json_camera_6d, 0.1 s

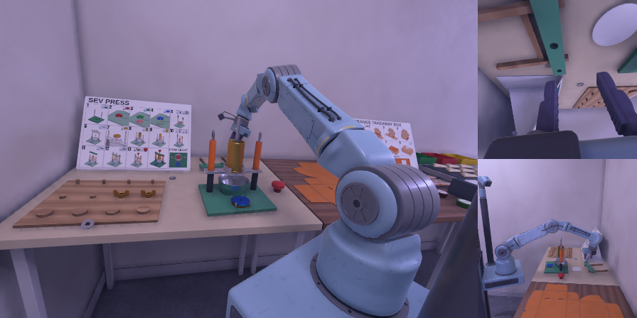R -36 -71 970, -45 89 10, 48 33 -81, 41. Base. Camera 351, 10 -95 -30
{"arm": {"position": [-0.036, -0.071, 0.970], "rotation": [0.756, 0.313, 0.574, 0.479, 0.334, -0.812], "gripper": 0.041}, "base": [0.000, 0.000, 0.000]}

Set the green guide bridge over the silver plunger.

{"arm": {"position": [-0.041, -0.057, 0.999], "rotation": [0.762, 0.379, 0.526, 0.426, 0.318, -0.847], "gripper": 0.041}, "base": [0.000, 0.000, 0.000]}
